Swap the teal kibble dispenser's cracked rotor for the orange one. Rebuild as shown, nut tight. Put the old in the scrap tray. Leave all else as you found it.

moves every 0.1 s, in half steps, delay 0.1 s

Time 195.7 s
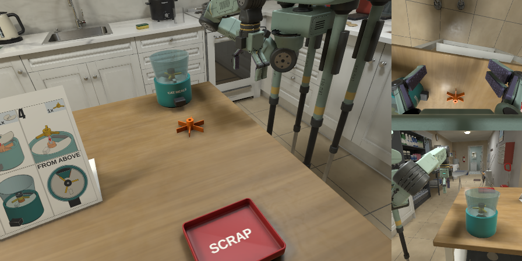C534 R542586463500600500550500414120e515551545

hold
R500494500
R500480500e500482500
R500464500e500464500
R500454500e500454500
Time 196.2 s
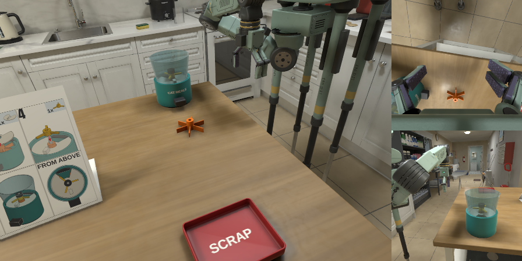C534 R542583463500600500550500414120e516550545

R500454500e500454500
R500464500e499460502
R500480500e499474502
hold
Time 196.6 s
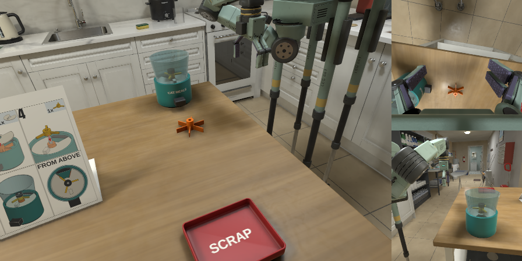C534 R542575463500600500550500414120e516541545

hold
hold
hold
hold
B501502499
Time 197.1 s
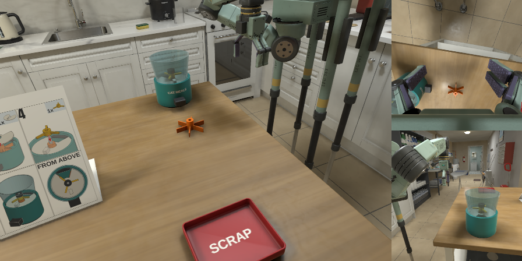C534 R542575463500600500550500414120e516540545

B502505495
B504510490
B506516485
B508521481
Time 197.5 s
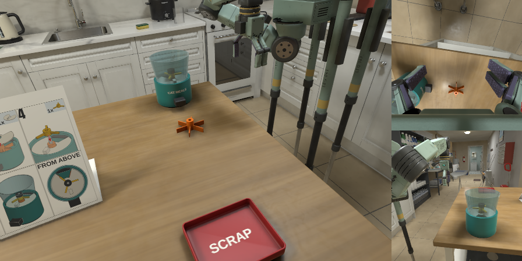C534 R541574462500600500549500413120e516540545

B510525477
B512529473
B514533469
B515536466
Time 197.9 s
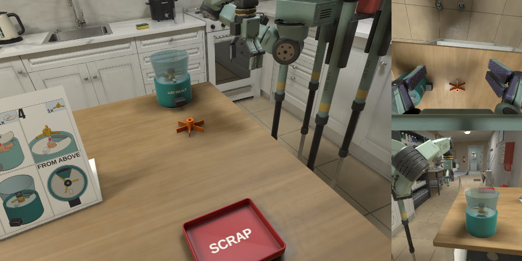C534 R536575458500600500542500409120e517540542

B517539463
B518541461
B518543460
B518543460
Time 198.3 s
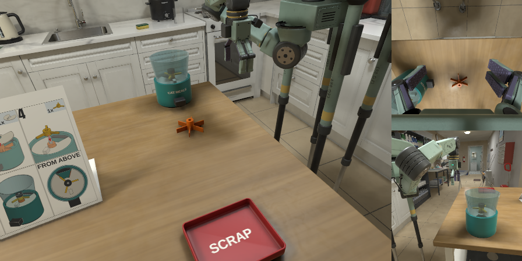C534 R530574452500600500534500406120e519540538

B519545459
B519543459
B518543459
B517541461
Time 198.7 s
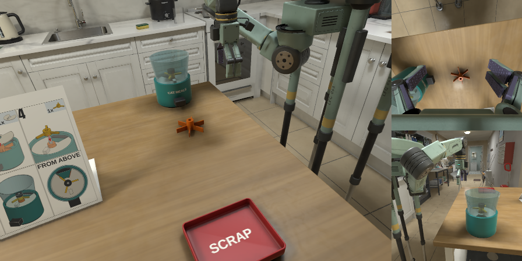C534 R521575446500600500522500402120e521540533

B516539464
B516537465
B515535468
B512530472
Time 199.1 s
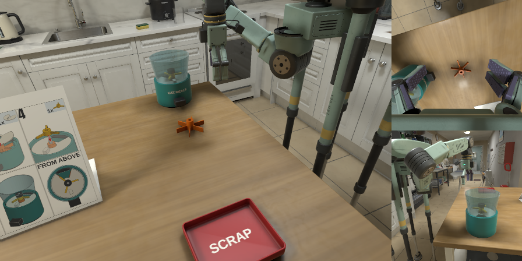C534 R512575441500600500510500401120e522540528

B511526475
B509521480
B507517484
B504512489
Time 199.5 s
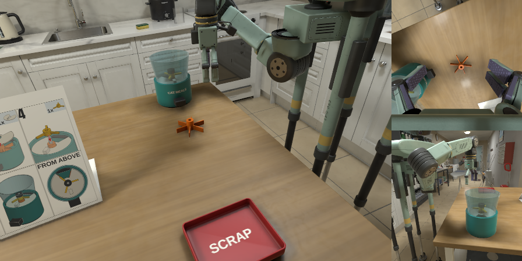C534 R506575439500600500503500400120e522540525

B502508493
hold
hold
hold
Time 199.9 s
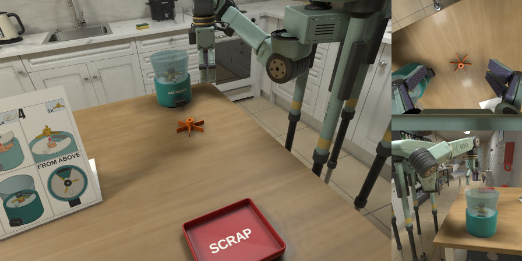C534 R505575439500600500502500400120e522540523

R498488506500506500460
R496478511500514500460
R492472523502534501460
R489474534503554499460
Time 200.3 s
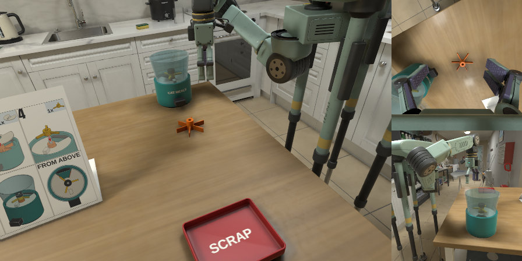C534 R505572440500600500495500400110e524538524

R486476544503568499460
R485480546503574499460e536488518
R486484548504578499460e537488516
R484486549503580497460e532494517
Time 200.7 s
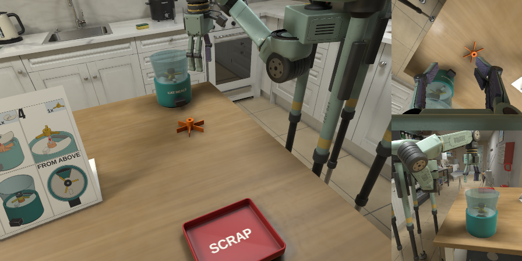C534 R502567448501600501453502412079e533534527

R484488549503580497460e532496517
R484490549503578497500
R484490549503576497500e531496514
R484490549503578497500e524506516
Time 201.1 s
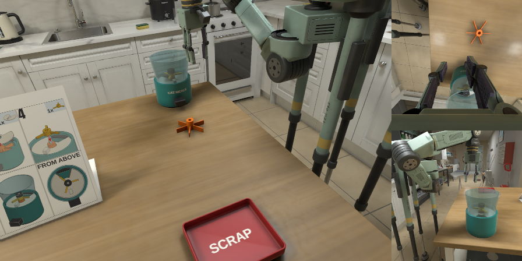C534 R499565458504600502412505452043e540532531

R484492547501578498500e515516518
R484492549501578498500e513520519
R484492549501576496500e517514518
R483494551499578496500e522508516
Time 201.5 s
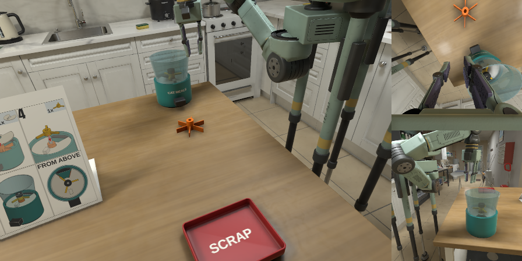C534 R495562470507600499401507515030e544535535

R484494547499578497500e522512518
R484494549499578497500e520514517
R484496549499576497500e520514515
R484496549499578497500e523512514
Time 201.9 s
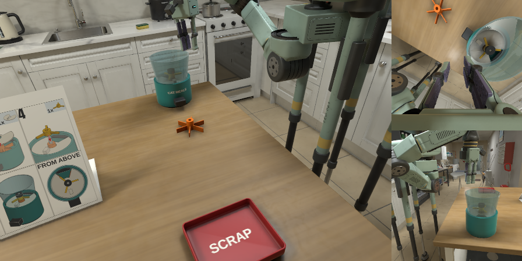C534 R491561481508599493425511566030e549537538

R484496549499578497500e523512514
R481496551498580499500e523512514
R481498551498578499500e525510513
R484498549498576499500e525510513
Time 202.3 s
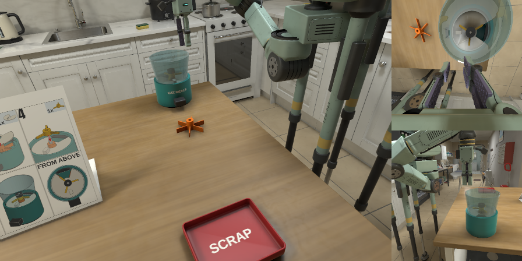C534 R488560492503599488474513596030e553540541

R484498549497576501500e526508511
R481500551497578501500e526508511
R481502551497572501500e525504508
R482502549497564501500e521506507
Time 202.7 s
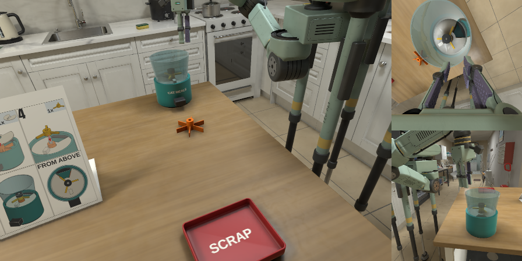C534 R484560502496599485529515595030e559542544

R487506540497542501500e515506505
R490508530500522500500e509506503
R494506517500508500500
hold
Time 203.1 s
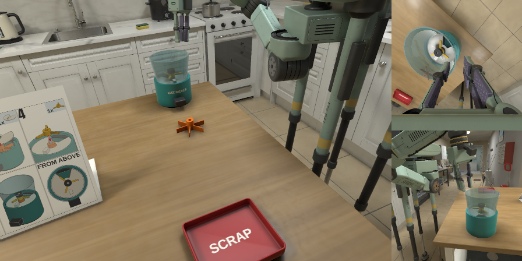C534 R481562510492599486553516583030e562543545

hold
R500500500502500501500
hold
R500508494
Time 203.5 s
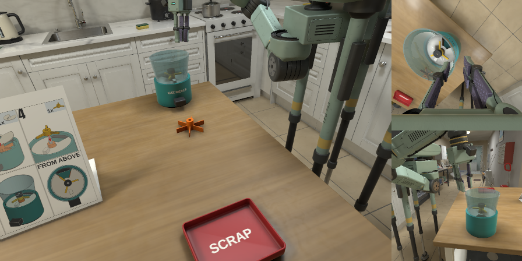C534 R481562510491599486553516583030e562543545

R499518489
R497532489
R494542492
R496550492
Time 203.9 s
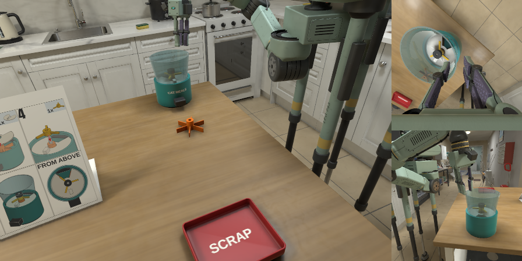C534 R481565509491599487553516583030e562544545

R496548492
R497538495
R497528497
R499514497
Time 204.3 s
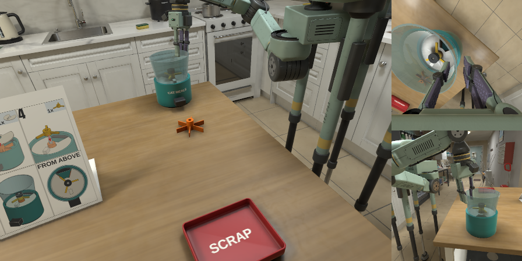C534 R480575507491599487553516583030e562549547

hold
hold
R500500500500500500470
hold
hold
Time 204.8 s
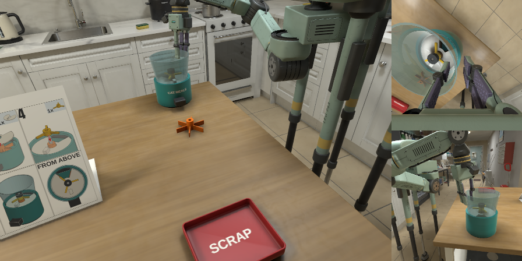C534 R480577507491599487553516583029e563550548

hold
hold
hold
hold
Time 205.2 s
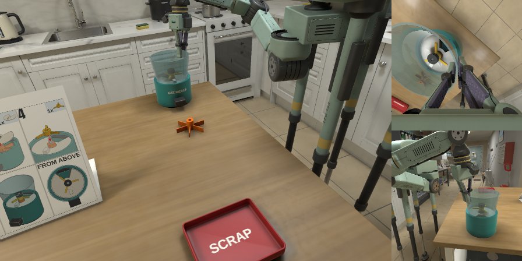C534 R480577507491599487553516583004e563550548

hold
hold
hold
hold
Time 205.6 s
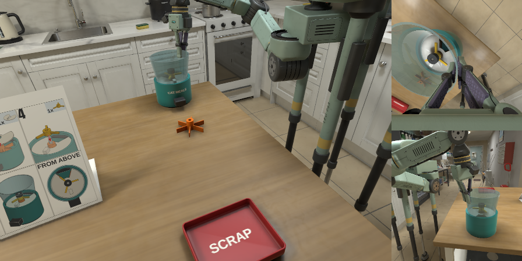C534 R480577507491599487553516583003e563550548

hold
R500488500
R500472500
R500452500
R499438497
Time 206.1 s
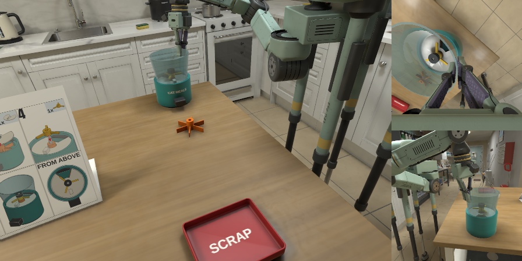C534 R480574507491599487553516583003e562548547

R494430492499502502500
R488434479500506500500e470472482
R473448455500512500500e451478477
R457468431500518500500e438480471
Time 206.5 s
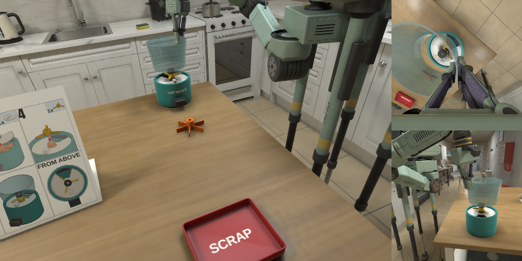C534 R479562506491599487554516583003e558542544

R448492415499522502500e437478467
R448512409499522502500
R449532412499522502500
R450544416497522501500e439506474
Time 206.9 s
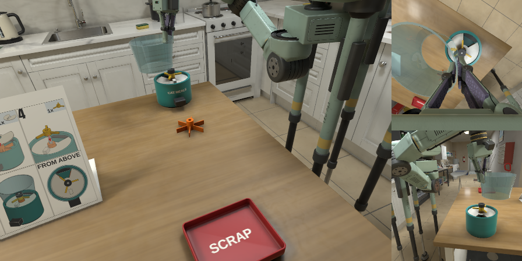C534 R470557491490599488565516575003e545537536

R450558420497522501500e433528480
R455570426497522501500e440528482
R462580437499522502500e447536487
R469588448499522502500e449552494
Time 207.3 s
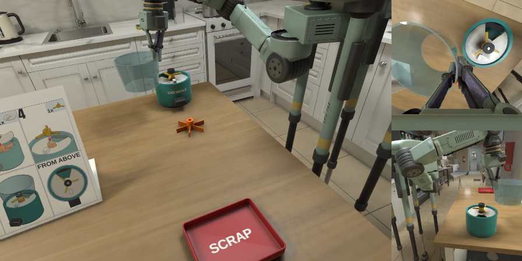C534 R458570471488599490577515562003e532539531

R476598458499522502500e461552498
R481600468497520501500
R491584482497514501500
R496566492497508501500
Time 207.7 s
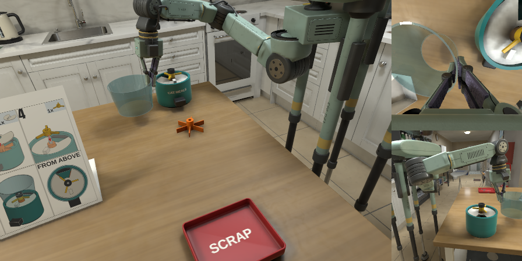C534 R453589462486599493586516549003e523548529

R500544500499504502500
R502524501
R502510501
hold
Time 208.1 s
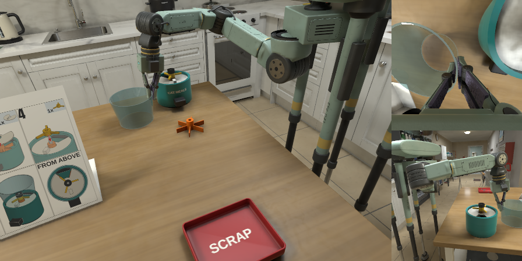C534 R452600461485599493588516545003e523552531

hold
R500500500500500500521
hold
hold
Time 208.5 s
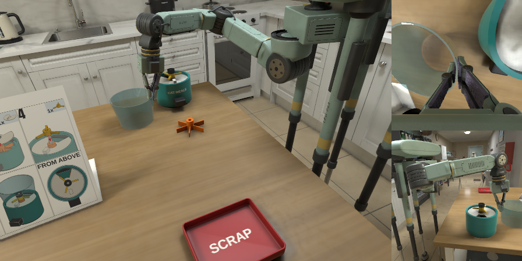C534 R452600461485599493588516545003e523553531

hold
hold
hold
R500498500
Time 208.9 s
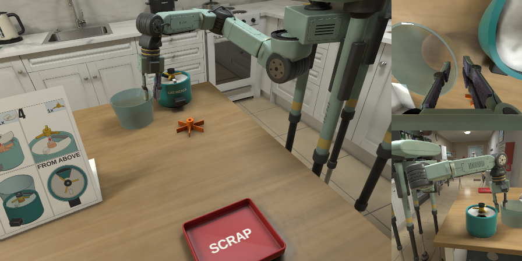C534 R452600461485599493588516545027e523553531

R502490501
R504478501
R505462504
R506448506500502500500
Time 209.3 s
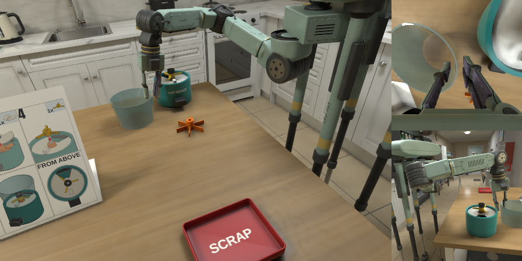C534 R453597461485599493588516545027e523552531

R510442516501518496500
R516442528503536492517
R526450549503554491500e530464504
R537458567504564489500e530488516
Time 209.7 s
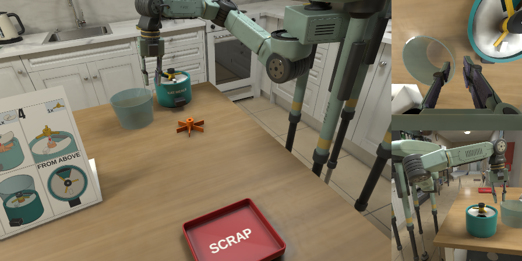C534 R456585466487599496595513529032e526545530

R545470582502570488500e542496526
R544482584498570487500e552490528
R541492579498566487500e555484524
R537498567497556489500e548488520
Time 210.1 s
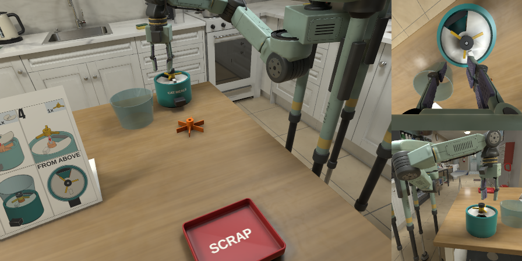C534 R465579482495600500598505480044e535542534

R527506547499536491500e535496516
R516510528499518496500e522502511
R506508513501506498500e509504505
hold
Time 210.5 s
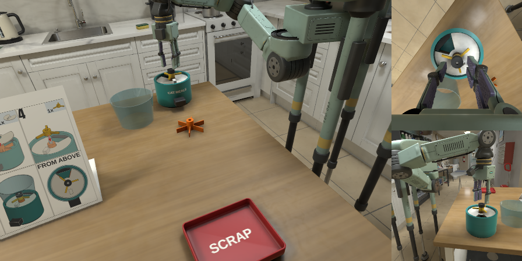C534 R470581491500600500591500458044e543541538

R500500500
hold
R500502500
R500510500
R500518500
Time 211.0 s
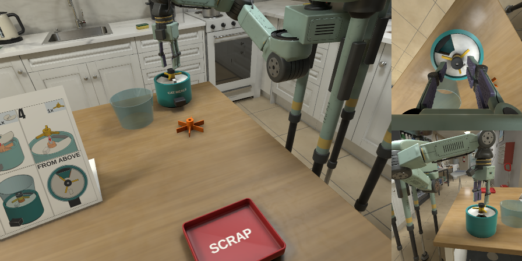C534 R470581491500600500591500458044e544541538

R500522500
R500522500
R500514500
hold
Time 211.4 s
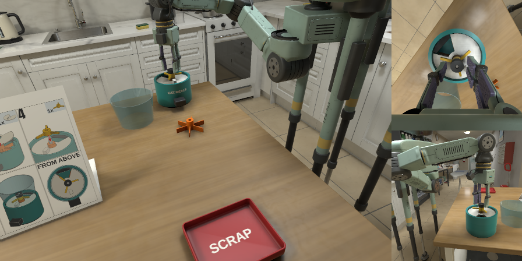C534 R470585491500600500591500458044e544543539

hold
R501500498500500500474
hold
R500500500
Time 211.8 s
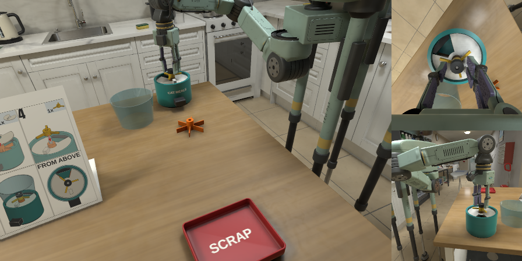C534 R470586491500600500591500458041e544543539

hold
hold
hold
hold
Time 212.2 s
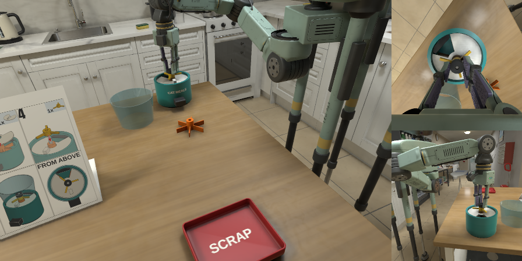C534 R470586491500600500591500458028e544543539

hold
hold
hold
R500500500500486500500
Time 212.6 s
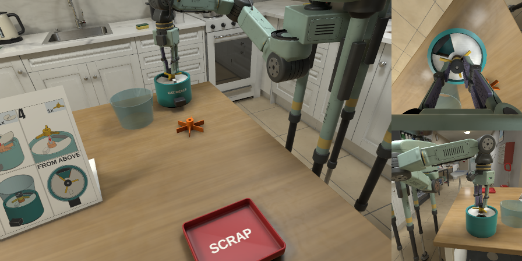C534 R470586491500600500591500458027e544543539

R501500498500468500500
R501500498500448500500
R501500498500430500500
R501500498500408500500
